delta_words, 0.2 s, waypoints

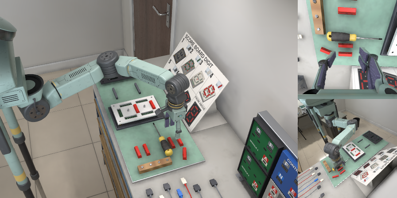R 106 1019 933, 0 100 1, -38 -1 92, 66. Base. Camera 1115, 0 67 74, 100 0 0

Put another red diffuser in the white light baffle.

R right 4 down 18 near 6 cw 3
